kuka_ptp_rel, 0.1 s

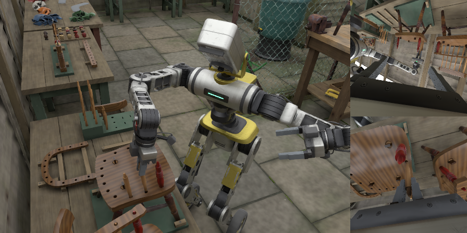R joints 103 3 -90 54 91 -98 82, 560 -25 378, 13 -8 -99, 52 86 0, 15. L joints 130 123 -94 122 147 -84 -48, 254 328 474, 38 -86 -34, 91 41 0, 110. Torso joints 315. Base. Camera 1049 451 1089, -67 -47 -58, -59 81 3

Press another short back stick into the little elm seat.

R: GRIP(0.2)
